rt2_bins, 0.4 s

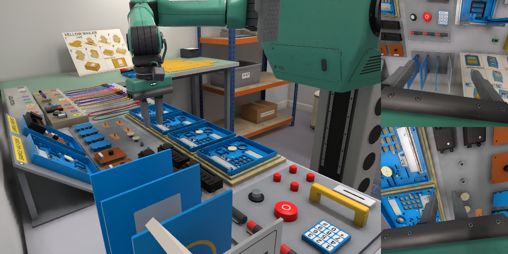R 527 -138 51, 0 0 -100, 99 11 0, 27. L 546 366 293, 0 0 -100, 0 100 0, 110. Camera 755 533 307, -42 -83 -37, -88 47 -5

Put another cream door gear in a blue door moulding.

0 160 113 119 128 128 128 193 128 128 128 128 128 128 0
